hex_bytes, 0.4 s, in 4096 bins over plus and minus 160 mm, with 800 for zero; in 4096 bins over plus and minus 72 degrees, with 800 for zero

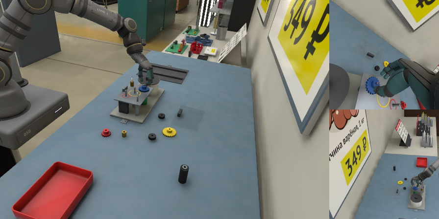R -46 408 828, 0 100 0, 68 0 -73, 31, tips 13 18 105, 18 61 106, 3 61 105. Base. Camera 528, 5 55 84, 100 -9 0

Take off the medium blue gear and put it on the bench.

8057FC8B6800800800C1080183E8008007B28007FF7BA801800800800
